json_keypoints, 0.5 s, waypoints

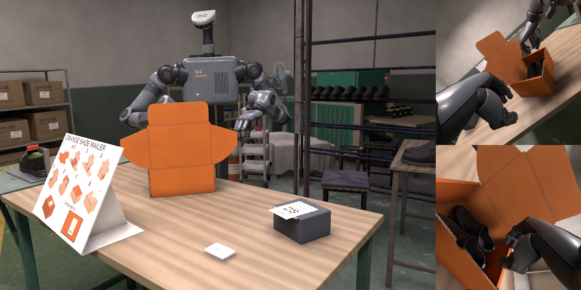R 499 -270 937, 19 -33 -92, 98 16 14, 28, tips 17 25 123, 25 69 125, 6 69 124, -15 69 121. L 485 69 960, 19 -22 -96, -59 75 -29, 30, tips 17 -24 123, 26 -70 124, 6 -70 124, -15 -70 121. Base. Camera 1891 -252 1239, -97 15 -21, 16 99 -4
{"right": {"points": [476.7, -230.3, 1048.1, 475.6, -274.3, 933.9, 522.4, -266.5, 940.5], "thumb": [16.8, 24.6, 123.4], "index": [25.5, 68.8, 125.1], "middle": [5.6, 69.0, 124.3], "ring": [-14.5, 69.0, 121.1]}, "left": {"points": [461.7, 95.6, 1074.5, 470.3, 88.1, 952.5, 499.5, 50.7, 966.9], "thumb": [16.7, -23.7, 123.3], "index": [25.6, -69.9, 124.4], "middle": [5.6, -69.7, 124.4], "ring": [-14.6, -69.7, 120.5]}, "base": [0.0, 0.0, 0.000]}

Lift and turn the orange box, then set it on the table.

{"right": {"points": [479.6, -284.8, 1051.3, 483.6, -318.5, 933.7, 513.1, -280.6, 933.7], "thumb": [16.9, 24.1, 123.6], "index": [25.3, 68.9, 125.1], "middle": [5.6, 68.4, 124.3], "ring": [-14.2, 68.4, 120.8]}, "left": {"points": [496.3, 6.5, 1061.2, 496.6, 14.4, 938.9, 512.5, -32.1, 946.0], "thumb": [16.8, -23.9, 123.3], "index": [25.9, -70.4, 124.4], "middle": [5.6, -70.2, 124.4], "ring": [-14.8, -69.3, 120.5]}, "base": [-0.3, 0.0, -0.001]}
